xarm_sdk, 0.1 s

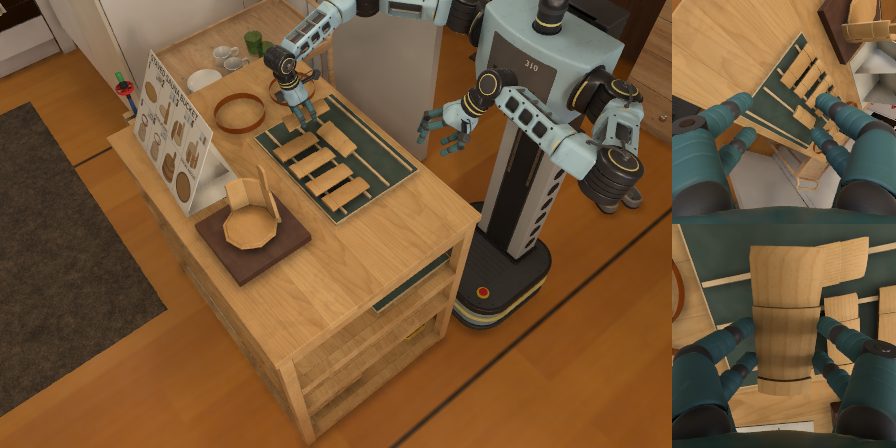R 495 -441 133, -21 4 -98, 18 98 0, 51, tips 19 -32 131, 19 36 131, -19 35 131, -19 -33 131. L 388 -13 295, 39 -38 -84, 60 -59 54, 54, tips 18 35 131, 19 -35 131, -19 -35 131, -19 35 131. Base. Camera 1123 627 1328, -32 -47 -82, -79 61 -5
right.set_servo_cartesian([494.7, -441.1, 132.6, 179.8, -12.2, 169.9])
right.set_gripper_position(391)
right.move_thumb(18.7, -31.8, 130.8)
right.move_index(18.6, 35.8, 130.9)
right.move_middle(-18.6, 35.1, 130.9)
right.move_ring(-18.6, -33.4, 130.7)
left.set_servo_cartesian([387.6, -13.1, 294.8, 147.3, -0.2, 45.4])
left.set_gripper_position(410)
left.move_thumb(18.5, 35.0, 131.0)
left.move_index(18.6, -35.0, 131.2)
left.move_middle(-18.6, -35.2, 131.1)
left.move_ring(-18.6, 34.9, 131.0)
base.move(0.0, 0.0, 0.0)

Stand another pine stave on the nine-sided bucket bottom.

right.set_servo_cartesian([485.0, -376.3, 157.8, 179.7, -20.8, 163.7])
right.set_gripper_position(279)
right.move_thumb(18.7, -27.8, 130.3)
right.move_index(18.6, 29.1, 130.3)
right.move_middle(-18.6, 27.4, 130.2)
right.move_ring(-18.6, -27.3, 129.8)
left.set_servo_cartesian([387.4, -13.4, 294.5, 147.3, -0.2, 45.4])
left.set_gripper_position(412)
left.move_thumb(18.5, 36.0, 130.8)
left.move_index(18.6, -35.2, 131.3)
left.move_ring(-18.6, 34.8, 131.1)
base.move(0.1, 0.0, 0.0)
